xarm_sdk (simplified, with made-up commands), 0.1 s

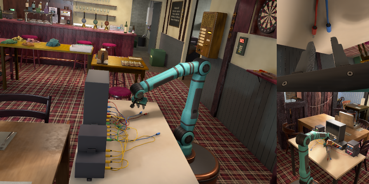R 456 -44 83, -39 -49 -78, 78 -63 0, 31. Camera 1056 1527 767, -32 -89 -32, -95 30 12
arm.set_servo_cartesian([455.7, -44.4, 83.5, 179.6, 38.9, 50.7])
arm.set_gripper_position(241)

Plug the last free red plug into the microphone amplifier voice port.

arm.set_servo_cartesian([432.1, -54.1, 73.6, 180.0, 38.0, 39.5])
